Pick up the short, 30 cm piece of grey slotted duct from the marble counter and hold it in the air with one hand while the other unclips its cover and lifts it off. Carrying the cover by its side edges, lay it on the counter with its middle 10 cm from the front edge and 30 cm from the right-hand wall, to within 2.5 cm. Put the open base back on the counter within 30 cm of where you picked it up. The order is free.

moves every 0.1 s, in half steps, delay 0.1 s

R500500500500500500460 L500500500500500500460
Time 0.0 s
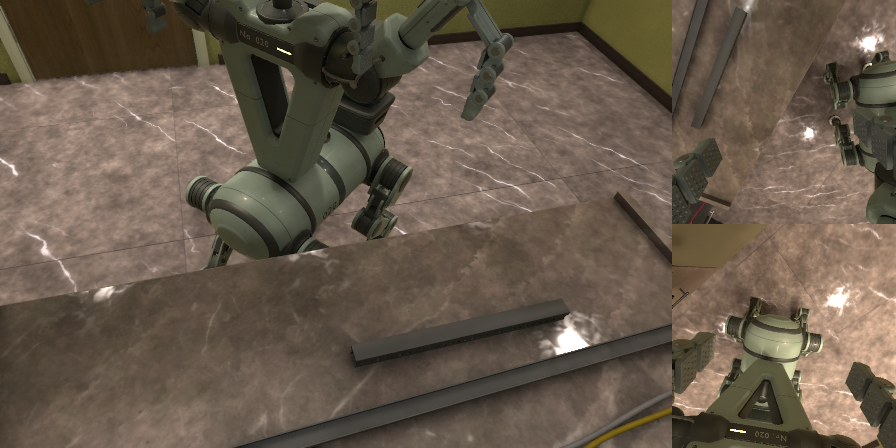C549 R432583413500600500418500557116e397548486 L524572359500600500418500557116e563551423

R502502496498502500460 L502506496500502500460
R504506492494504498460e488506500 L506516490500506500460
R506512484486506496500e474514502 L514534478500514500500e530530470
R510520474478508492500e468514510 L522554464500522500500
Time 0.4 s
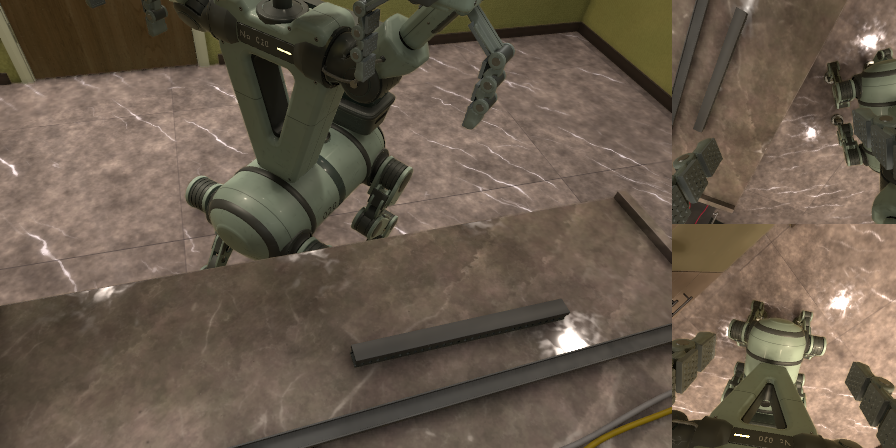C549 R433584412501600494420504559108e394549487 L525576357500600500421500561110e566554420

R516526466472510490460e460518512 L528572454500528500460
R514528464470510488460e452526512 L532580450500530500460e532538472
R514528466468510484460 L532582448500532500460e530540472
R514526466468508482471 L532584448500532500500e528544470
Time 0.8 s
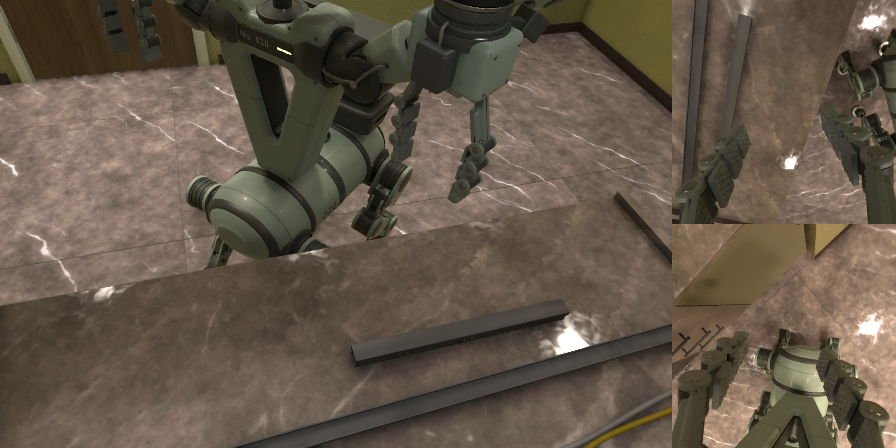C549 R436590404509596472426525562052e385554490 L532593346500600500437500578055e574563413

R514524468468506480500 L532584450500532500500e528548470
R514524470468504478500 L532586450500532500500e526550470
R512524472470504476500 L530586452498530500500e522548472
R510524474472502476500 L530588454498528500500
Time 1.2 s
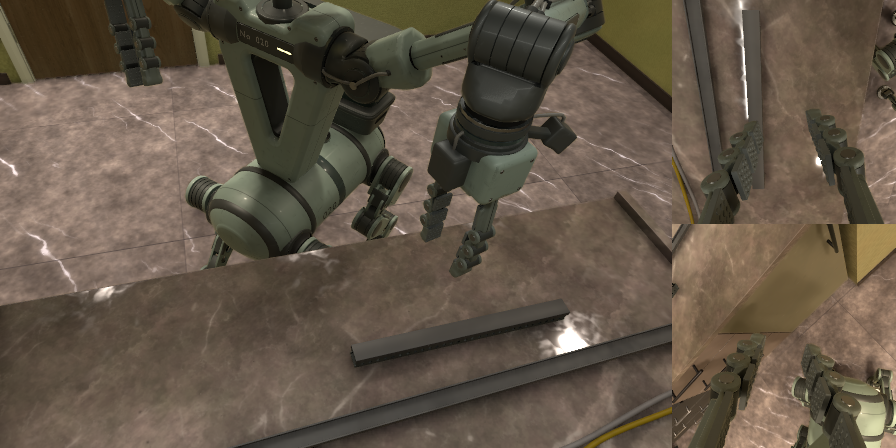C549 R439596397522584449434551556038e377559496 L539612335500600500458499591045e579574406

R510520478472502478500 L526584458498526500500
R510518480476500478500 L522580464500522500500
R508514486482498482500 L514564476500516500500
R504510492488500488500 L506544488
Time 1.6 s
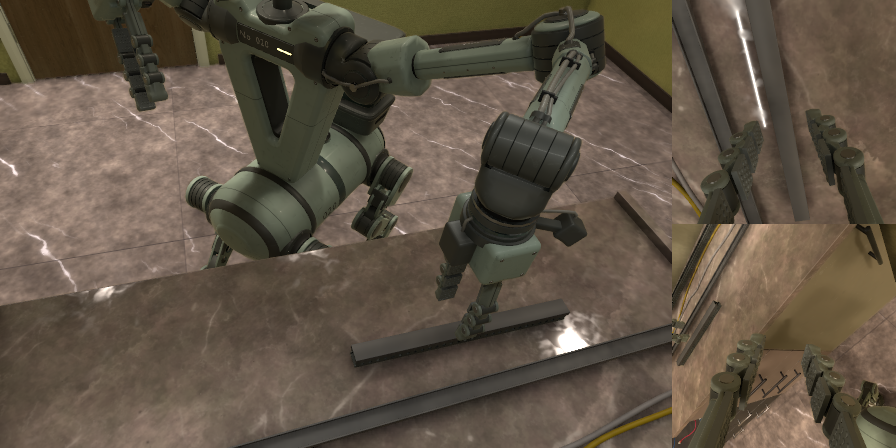C549 R441600393534569436444569545038e369566500 L544630327500600501473499596045e582583401

R502504498494500492500 L502520496498502500500
L502506500
R500500500500500500500
hold
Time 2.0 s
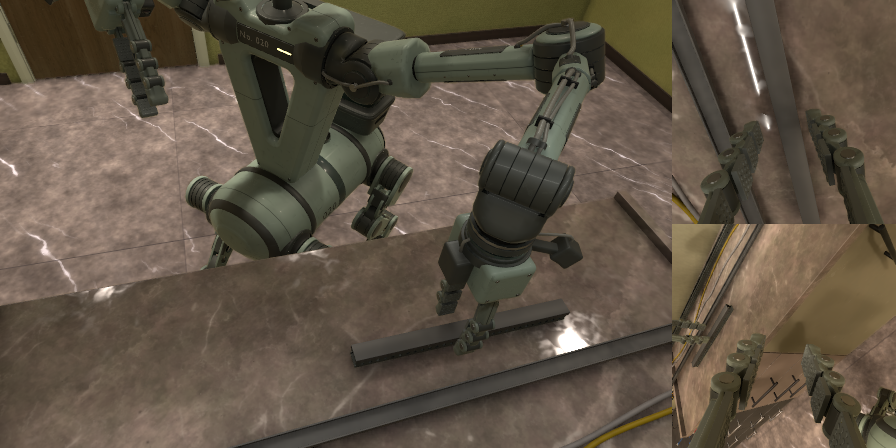C549 R441600392536566434446573543038e368567500 L544632327500600500474500597045e583585401

hold
L498502498
L496506496
L494508496
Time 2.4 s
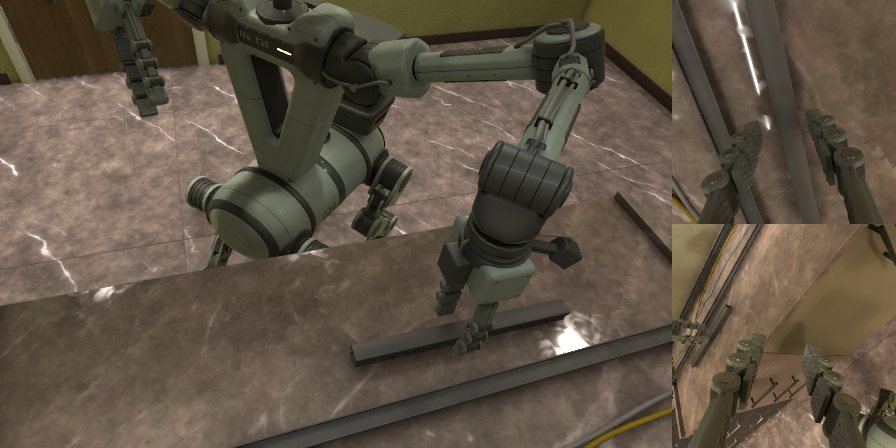C549 R441600392536566434446573543038e368567500 L544633326500600500474500597045e583585401

L494508494
L494508494
L496508496
L500510500500500500491
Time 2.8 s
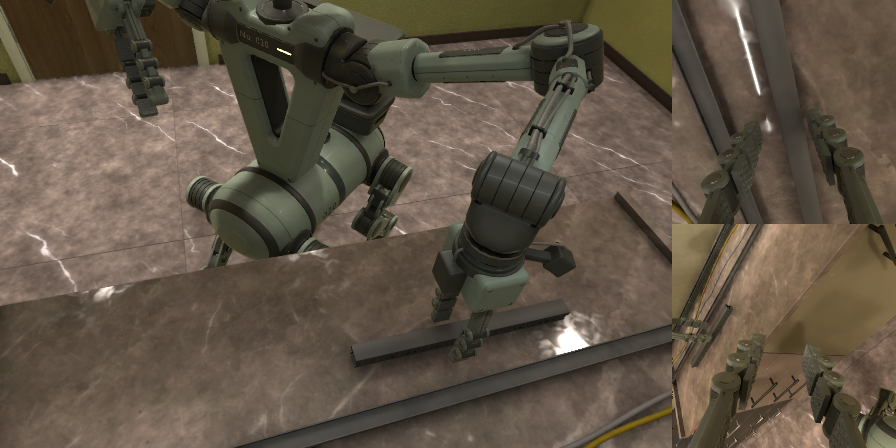C549 R441600392536566434446573543038e368567500 L543635325500600500474500597045e582585400

L500512500
L500510500
L500510500
L500510500
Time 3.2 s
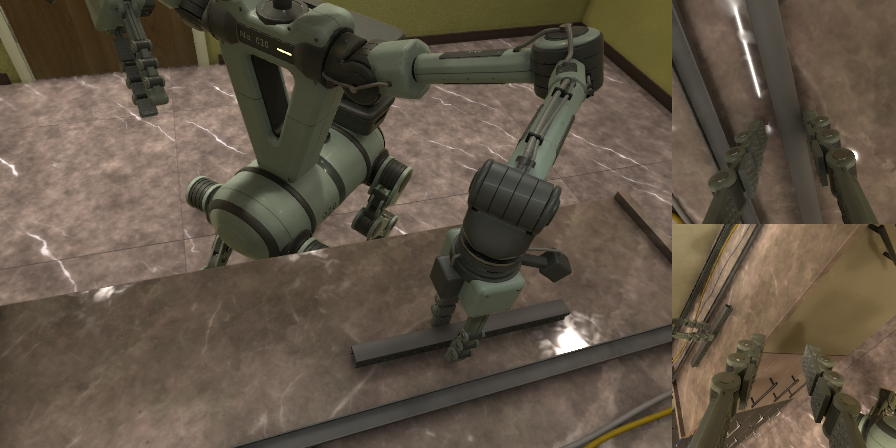C549 R441600392536566434446573543038e368567500 L543637325500600500474500597036e583586400

L500510500
L500510500
L500510500
L500510500
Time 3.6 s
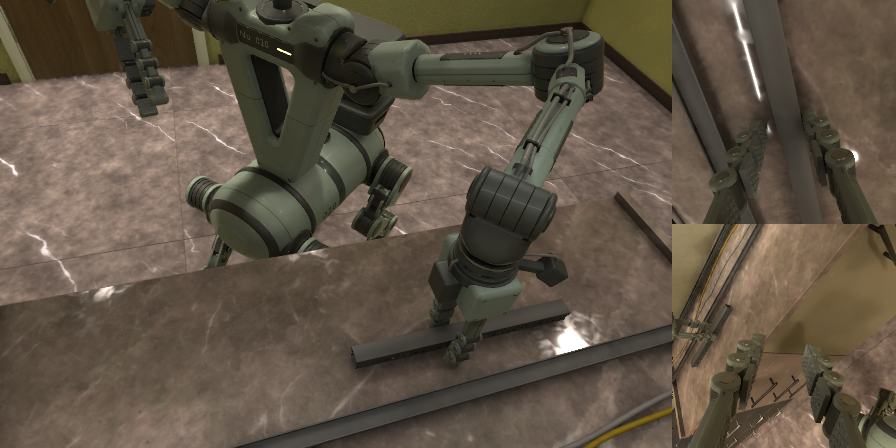C549 R441600392536566434446573543038e368567500 L543639325500600500474500597036e583587399

L500510500
L500512500
L500500500
hold
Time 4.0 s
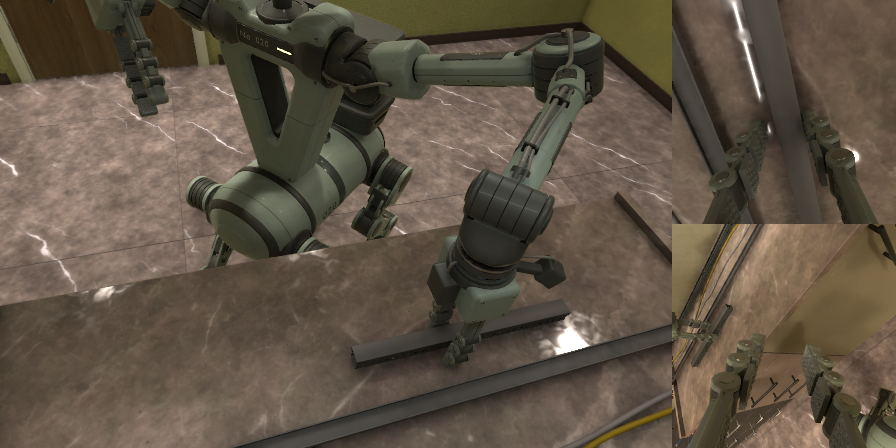C549 R441600392536566434446573543038e368567500 L543640325500600500474500597035e583587399

hold
hold
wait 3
L500496500
L500490500
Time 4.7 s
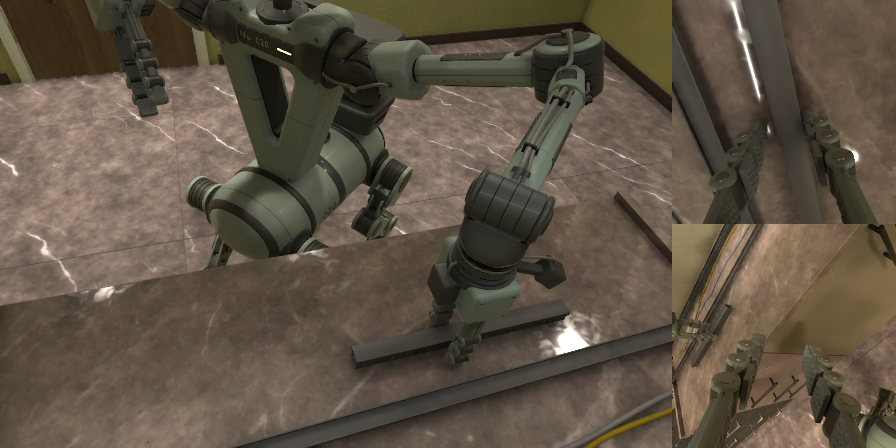C549 R441600392536566434446573543038e368567500 L543640325500600500474500597036e583587399

L500484500
L500486500500500500482
L500492500
hold
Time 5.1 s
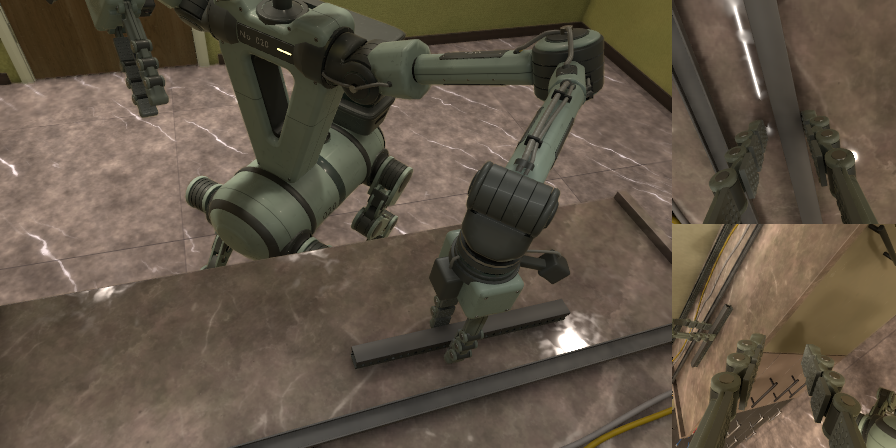C549 R441600392536566434446573543038e368567500 L543637325500600500474500597035e583586399

hold
hold
hold
hold
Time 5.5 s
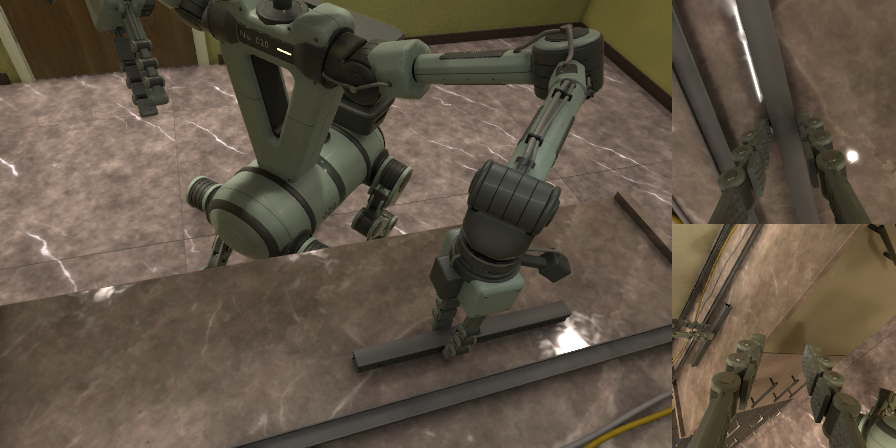C549 R441600392536566434446573543038e368567500 L543637325500600500474500597023e583586399

hold
L500500500500500500494
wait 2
R502502498498500496500 L500492500
R502506494494500492500 L500484500
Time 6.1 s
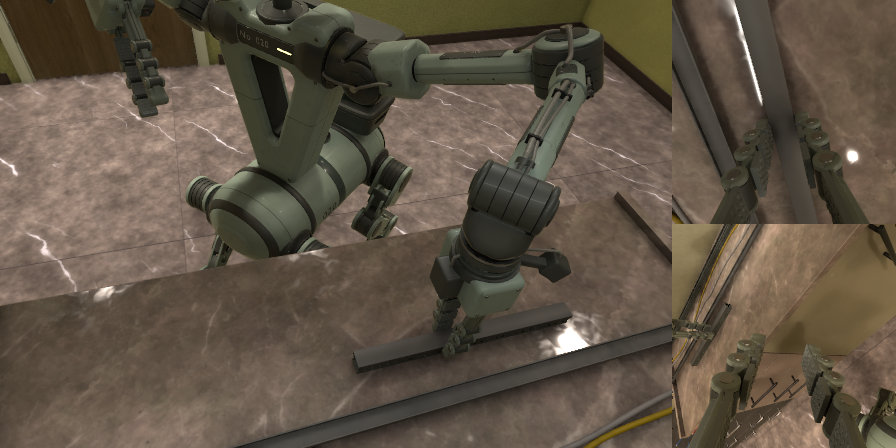C549 R442600392536565433447573542038e368567500 L543636325500600500474500597022e583586400

R504510490486498486500 L500470500
R506512486480498480500 L500456502
R506514486478498476500 L492440506500498500500
R508516486478496474500 L482434510502494500500
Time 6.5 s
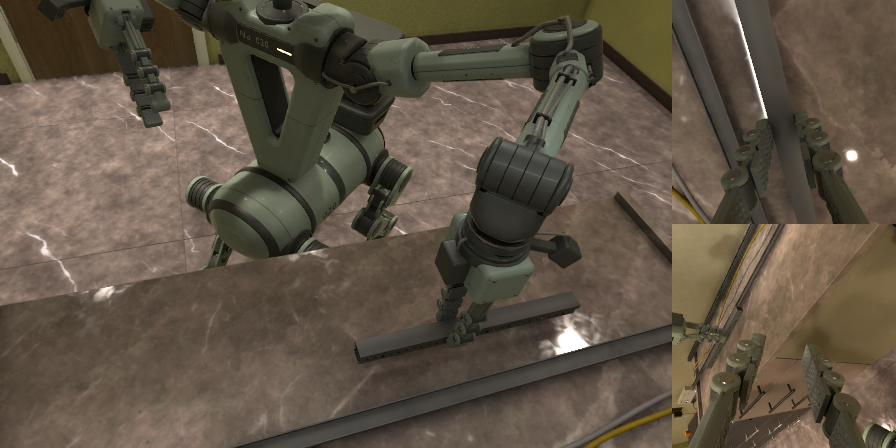C549 R443603389545550426457585531038e363572502 L542627326499600500474500596022e581582400

R508516486478496472500e486518506 L466438520504490502500
R508516484478496472500e506490506 L454448526506486504500
R512514490480494476500e542442508 L452460528506486506500
R508512494484492478500e560426499 L456472528506486506500
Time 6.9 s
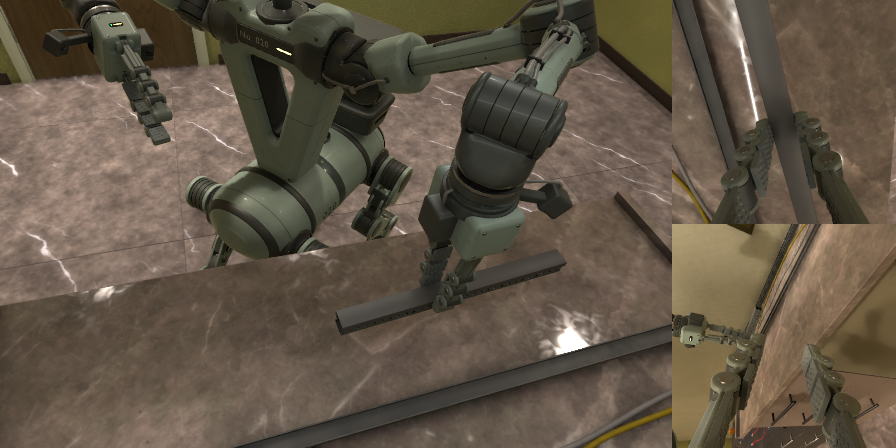C549 R445607386557527422475596515038e366569503 L533615331497600503465496593022e575574401

R502506490482496478500e534464484 L456476528506486506500
R504510490482494476500e484524466 L444476533506484506500
R502512488480494472500e452570456 L436476537508482506500
R504512490478492470500e446588454 L434478539508480506500
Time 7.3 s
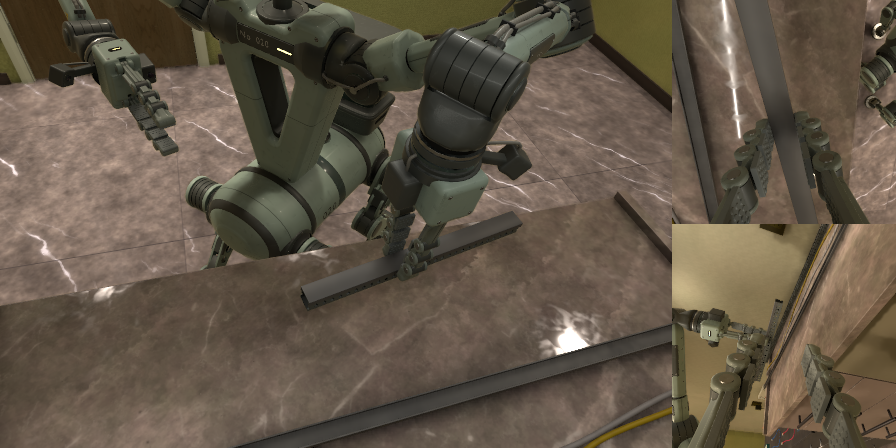C549 R446609384563505423493600501038e365572497 L521610338492599507454490588022e572570402

R506514492480490472500 L434482541508480508500
R504512492480490472500 L434484541508480508500
R504512492480490470500 L434484541508480508500
R504512494480490470500e490566446 L434484539508480508500
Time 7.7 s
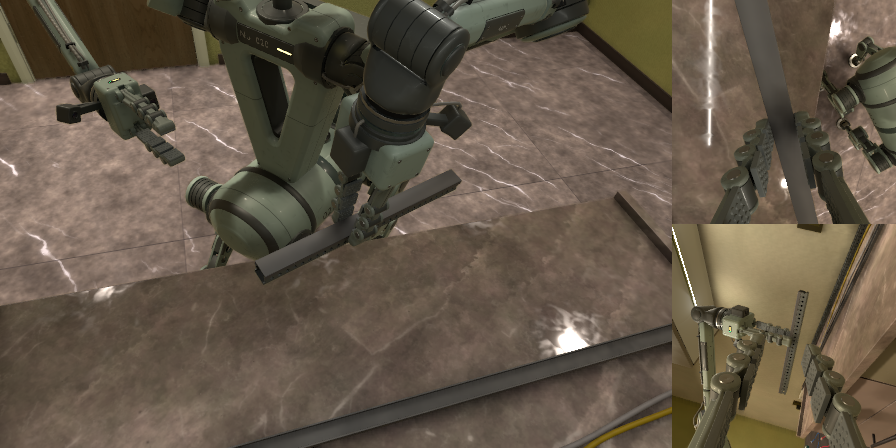C549 R447612382567479429516598485038e358589486 L507606347486598511441482579022e568565404

R506512494480488472500 L434484541508480508500e488492498
R506512494480488472500 L434484541508480508500e492502490
R504512494480488472500 L434486539508480508500e492504488
R502510496480488472500 L434486539508480506500e490502488
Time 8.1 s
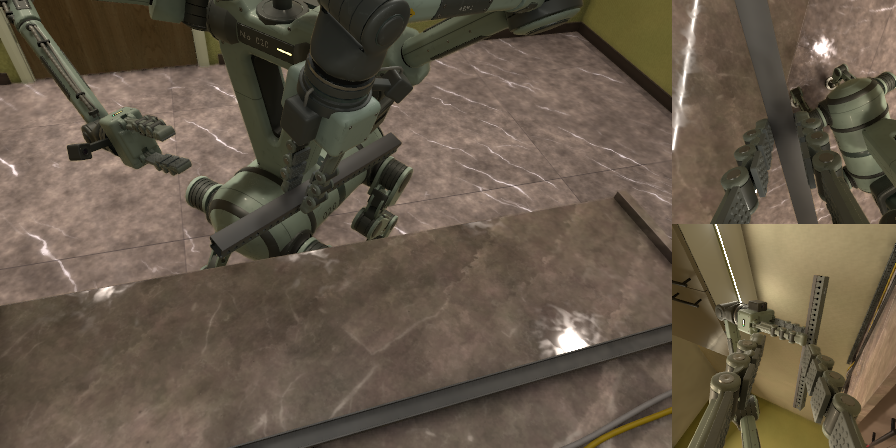C549 R448614381566454440538589473038e358603474 L492603356479597514431475568022e566564403

R504510496480488472500 L434484541508480508500e490506484
R504512494480488472500 L434486539508480508500e492510480
R502512496480488472500 L436490539508480508500e490514476
R502512496480488472500 L436492539508482508500e488514476
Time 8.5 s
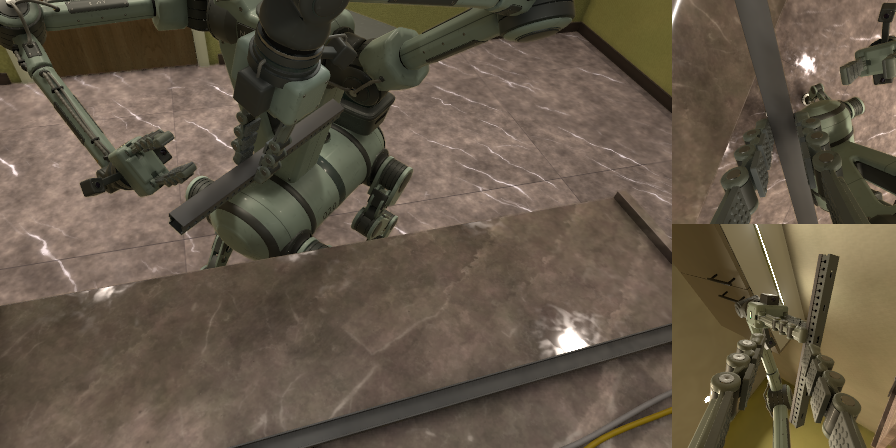C549 R449617380558432455559573465038e362618463 L477600364472595515423468555022e563566399

R502510496480486474500 L436494537508482508500e486510478
R502510498480486474500 L438498535508482506500e484504482
R502510498482488474500 L440502535508484506500e484510480
R502510498482488476500 L444512531506486506500e486518476
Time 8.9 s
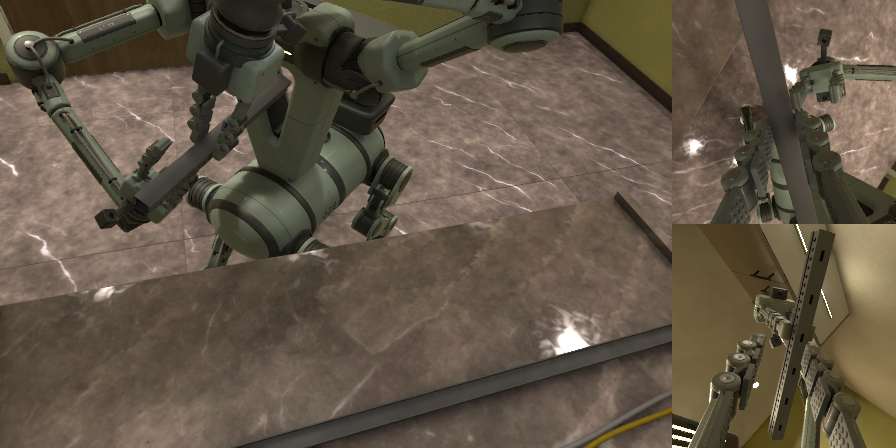C549 R449619380547416473575554463038e370631453 L463599372466593516417462542022e559567394

R502508498484490478500 L454522524504490506500e490514480
R500506500490494484500 L468530516502494504500
R500504500494496492500 L480532510
L484536506
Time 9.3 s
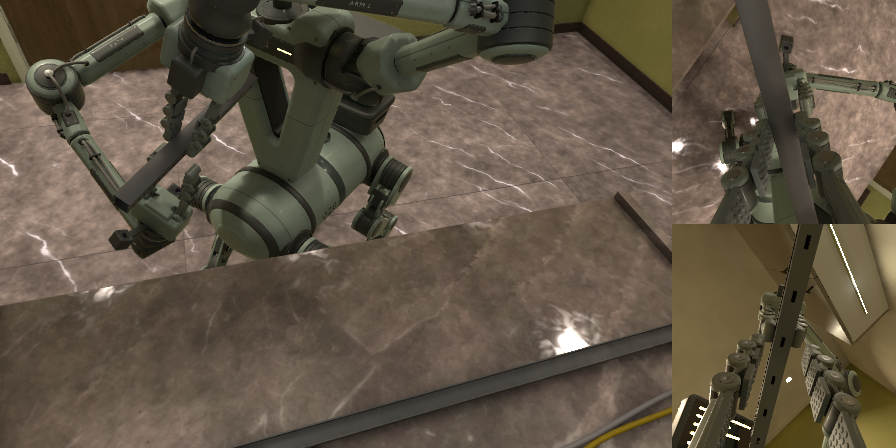C549 R449621380538409483583541463038e377638448 L455605377463591516416459537022e557569392

L488534504
L490524504
L494514504
hold
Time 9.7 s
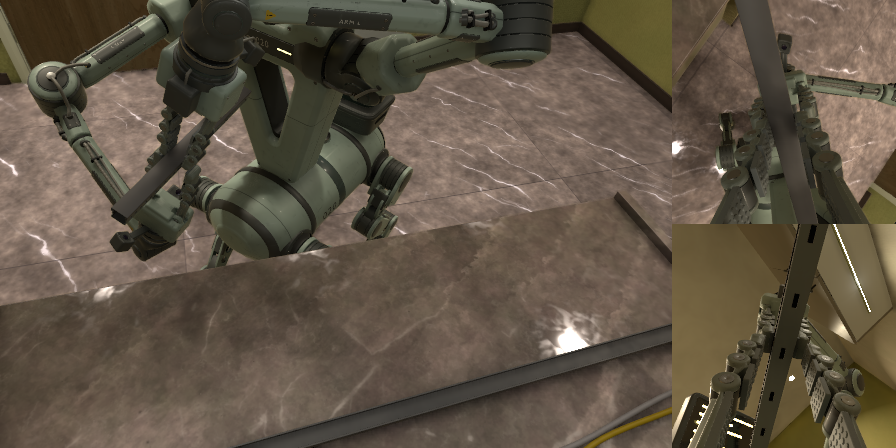C549 R449621379538409483583541463038e377638447 L453611377463591516416459537022e557569391

L500502500
hold
hold
R500500500500500500462 L500500500500500500490
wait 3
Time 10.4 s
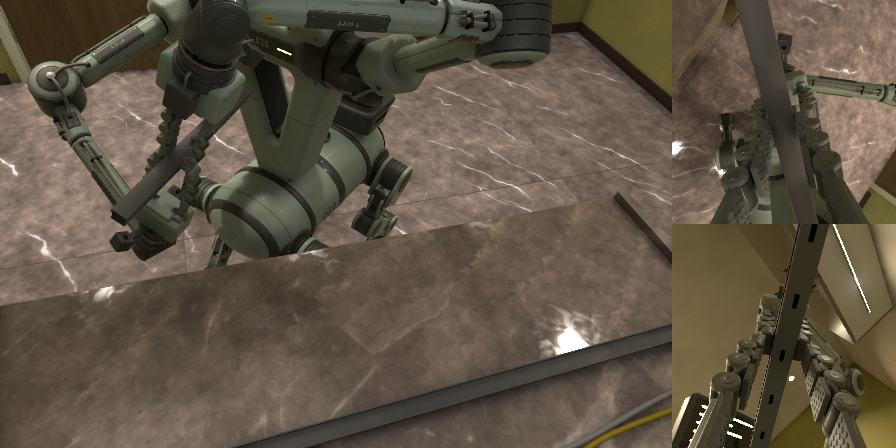C549 R449621379538409483583541463036e377638447 L453611377463591516416459537022e557570391

hold
hold
hold
hold
